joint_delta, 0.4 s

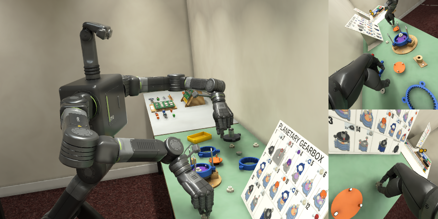R joints 84 64 -103 111 -144 72 -83, 487 -355 35, 4 -3 -100, 83 -55 5, 3, tips 15 32 125, 16 55 126, 7 44 65, -10 41 58, -21 40 53. L joints 80 48 -80 94 103 -56 -29, 498 139 123, -4 -7 -100, -37 93 -5, 20, tips 15 -23 124, 15 -71 125, 6 -43 74, -10 -40 66, -21 -39 59. Torso joints 293. Base. Camera 669 -1317 628, -26 93 -24, 96 24 -12

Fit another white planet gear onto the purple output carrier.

R500500500500500501501497t501509498i501492498m500501499r500501499l500500500 L449496547272634335077499t500500500i500501500m500500500r500500499l500500500 B500500500
